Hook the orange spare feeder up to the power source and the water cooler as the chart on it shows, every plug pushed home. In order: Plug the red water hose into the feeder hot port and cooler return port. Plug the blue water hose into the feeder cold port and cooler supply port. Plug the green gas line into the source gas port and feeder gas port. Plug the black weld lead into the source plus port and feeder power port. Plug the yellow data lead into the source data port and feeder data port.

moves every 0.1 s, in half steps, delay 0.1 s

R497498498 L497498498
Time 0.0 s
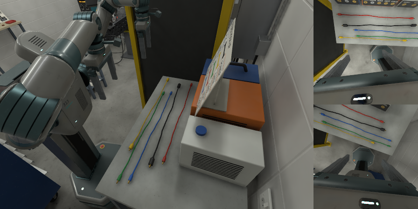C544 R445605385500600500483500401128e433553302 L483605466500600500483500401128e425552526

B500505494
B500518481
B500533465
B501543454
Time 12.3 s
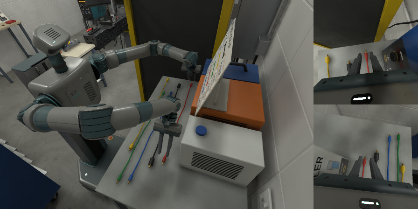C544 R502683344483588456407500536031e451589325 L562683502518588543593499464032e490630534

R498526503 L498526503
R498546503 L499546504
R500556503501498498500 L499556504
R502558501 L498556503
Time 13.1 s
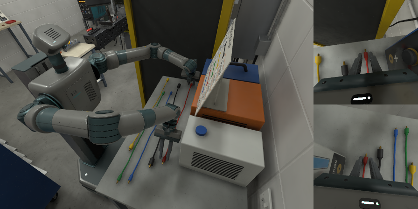C544 R502697345484588456406500535028e455598326 L562697503518588544594498465029e489636534

hold
hold
R496498499500500500472 L497498498500500500471
hold
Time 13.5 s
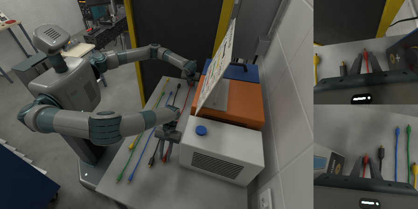C544 R502698345484588456406500535028e455599326 L562699503518588544594498465029e489637534

hold
R498498499
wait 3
R496482499 L497478500
R496462499 L494458501
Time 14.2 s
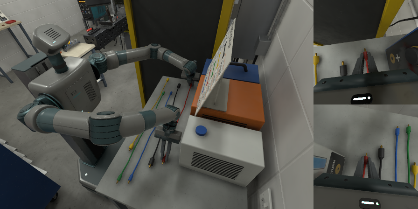C544 R502698345484588456406500535015e455599326 L562699503518588544594498465014e490637534

R490434503502498501500 L487430500500502500500e499472504
R482414504500496503500 L478410503502506501500e498460509
R467398511502490504500 L462396504504510505500e491446518
R452396517502484507500e484458495 L445392504503516510500e487430525
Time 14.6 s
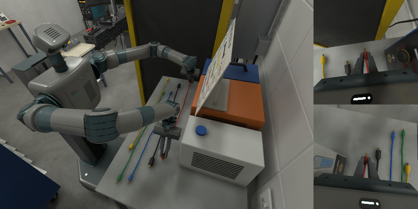C544 R501689346484589456406499534015e453592325 L561689503519588544593498463014e489632536

R438400523504476511500e466432489 L426398500503524512500e476418532
R427416528508470513500e463436490 L410414493504532515500e471416536
R426430530508464513500 L408432484504536518500e471424529
R431448529509462514500 L410448473503540520500e476434519
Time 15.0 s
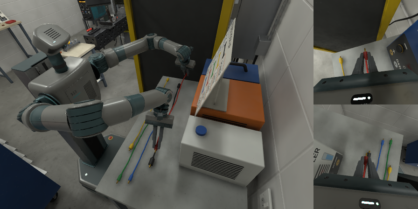C544 R492671350485589456402494520015e446580322 L549671503520588543587504451014e484619542

R445462524509460512500 L421460459501542518500e483442510
R459470522510460510500 L429470448498542516500e488458506
R468476519510460507500 L438476436496542515500e499470494
R477480518510460507500 L444480428496542512500e507482488
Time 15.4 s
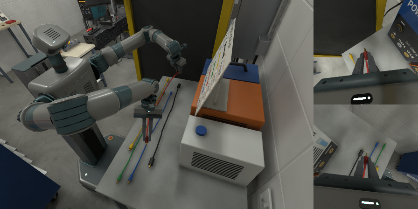C544 R482663355490590458401487495015e440573319 L535663497521590538570513430014e480608546

R485484514509458504500 L451484419494542511500e514484478
R492486511510458503500 L455486409493542510500e520484470
R500490510512458501500 L461490401493544510500e525484463
R504492508510460500500 L463492395492544507500
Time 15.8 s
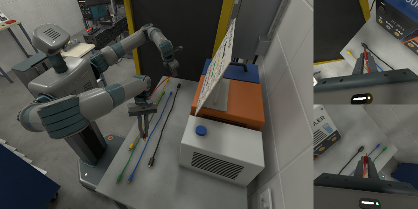C544 R479661358498592461406485469015e437572315 L526660483525592530549515414014e482605543

R511498506508460499500 L468498389491544506500
R516500505510458497500 L471502381491542506500
R522506504508458496500 L476506375490542503500
R526508502508458493500 L479510370490544500500e540492430
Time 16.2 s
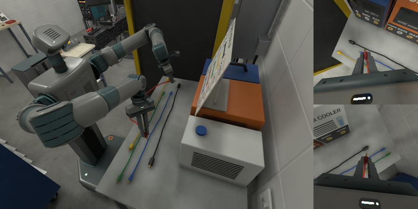C544 R481660359507594468418487445015e435573310 L520660464527594518523512403014e487602534

R532516501508458493500 L485516369488542499500e538498429
R536520499506458492500 L489522370490542497500e538504426
R545530496506460489500 L499532370489540494500e538516426
R553540492502460487500 L509542374489538492500e538538429
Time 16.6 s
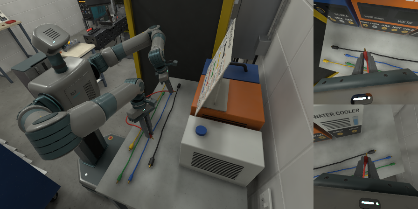C544 R487663359518595475435493424015e434578304 L518663440531595505497507400014e494601521

R565554486500462483500 L523554382488534489500
R573570482499466482500 L534564393488530486500
R578578478497472480500e516564482 L548572411490526483500
R579578474496478482500 L558574426490520483500
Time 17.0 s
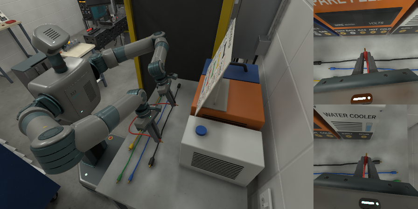C544 R498672357532593482454498411015e435586299 L521672419536593492475502403014e501608509

R572566476496486485500 L561566445492514484500
R561552478497492488500 L557554460494508488500
R545534483 L547536477496504492500
R532520487 L534520488
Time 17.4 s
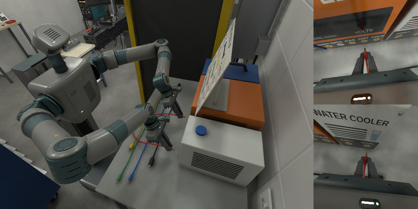C544 R512685353542589484464500407015e438596298 L532685407542589484465500406014e504618502

R518508493500500497500 L519508494
R505502496 L508502499500500497500
hold
hold
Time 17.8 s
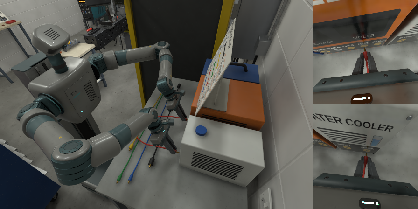C544 R516688351544589484465500406015e439599298 L537688405544588483465500406014e504620501

hold
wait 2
R503500500 L501498498500498500500
R506500499 L507500498
R511500496500498500500 L511500496
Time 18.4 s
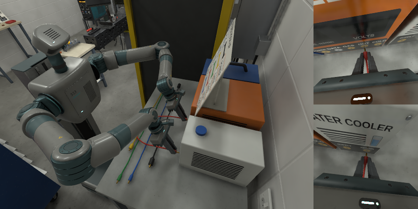C544 R517688351544588484464500407015e439599298 L537688405544588483465500406014e504620501

R514498495 L514500495
R518498493 L516498492
R520498493 L519498492
R526498489 L524498491e503494482
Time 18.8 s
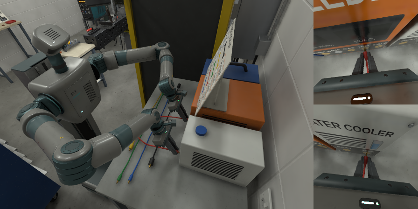C544 R519688351543589484465500406015e439600299 L539688404544588483465500406014e504621500

R530500487 L531498488500500500500e503494482
R535500486 L535498486
R538500486 L538500486
R536500485e508500509 L537500487
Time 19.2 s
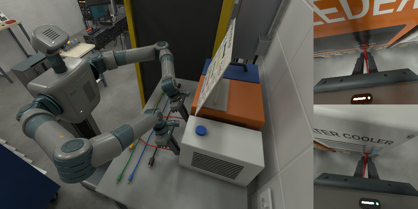C544 R521688350542589484465500406015e440601300 L542688404542589484465500406014e505620498

R528500489 L528500489
R518500493 L518500493
R504500498 L504500498
R494500501 L496500502
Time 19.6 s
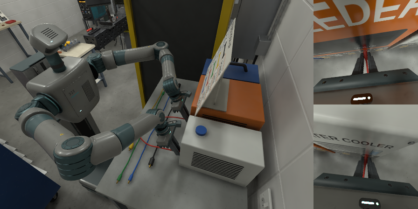C544 R522688349541590484465500406015e441601301 L542688403542590485465500406014e505620496

R490498503 L490498503
R490498503 L490498503
R490498503
hold
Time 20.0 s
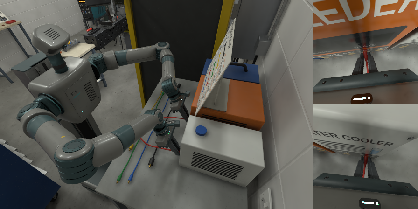C544 R522688349544589484465500406015e440600299 L542688403544588484465500406014e505620499

hold
R494496501500500500500 L494496501 B500500500
L494496501500500500500
hold
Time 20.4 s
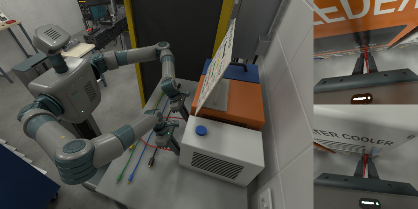C544 R522688349544588484465500406015e440600299 L542688403544588483465500406014e505620499

hold
R494496501500500500514 L494496501500500500514
hold
R497496500
